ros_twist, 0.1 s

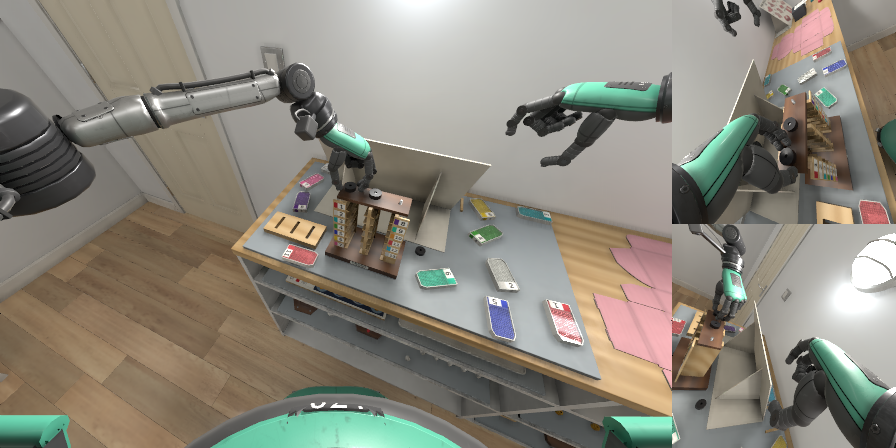R 469 -339 340, 28 22 -93, 72 60 35, 41, tips 15 9 117, 15 86 118, 6 44 75, -10 40 66, -22 39 59. L 505 -31 229, 0 2 -100, -10 99 2, 33, tips 15 -23 124, 24 -71 126, 6 -71 126, -10 -40 65, -21 -39 59. Base. Head 0 45. Camera 100 1 540, 68 0 -74, 0 -100 0

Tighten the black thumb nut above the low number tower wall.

right_twist: {linear: {x: 0.000, y: 0.000, z: 0.000}, angular: {x: 0.00, y: 0.00, z: 0.00}}
right_gripper: {position: 0.041}
right_thumb: {thumb_x: 0.000, thumb_y: 0.000, thumb_z: 0.000}
right_index: {index_x: 0.000, index_y: 0.000, index_z: 0.000}
right_middle: {middle_x: 0.000, middle_y: 0.000, middle_z: 0.000}
right_ring: {ring_x: 0.000, ring_y: 0.000, ring_z: 0.000}
right_little: {little_x: 0.000, little_y: 0.000, little_z: 0.000}
left_twist: {linear: {x: -0.004, y: 0.002, z: -0.004}, angular: {x: -0.01, y: -0.03, z: 1.55}}
left_gripper: {position: 0.033}
left_thumb: {thumb_x: 0.000, thumb_y: 0.000, thumb_z: 0.000}
left_index: {index_x: 0.000, index_y: 0.000, index_z: 0.000}
left_middle: {middle_x: 0.000, middle_y: 0.000, middle_z: 0.000}
left_ring: {ring_x: 0.000, ring_y: 0.000, ring_z: 0.000}
left_little: {little_x: 0.000, little_y: 0.000, little_z: 0.000}
cmd_vel: {linear: {x: 0.000, y: 0.000}, angular: {z: 0.00}}
head: {pan: 0.00, tilt: 0.00}
